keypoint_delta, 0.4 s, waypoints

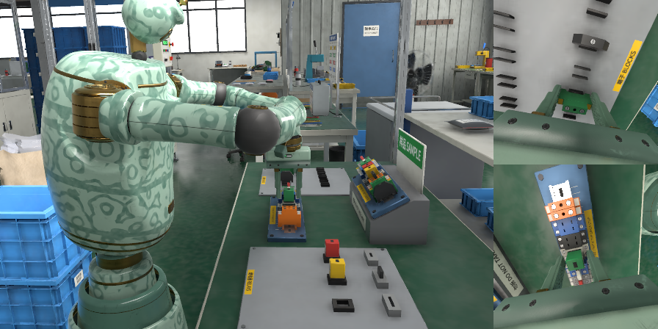R 99 364 1065, 0 100 0, -100 0 8, 41. L 126 406 1446, 0 100 0, -100 0 8, 55. Base. Camera 427, -1 26 97, 100 3 0

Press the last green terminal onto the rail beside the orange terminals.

R508465473 L498458474510501499490501501 B500500500
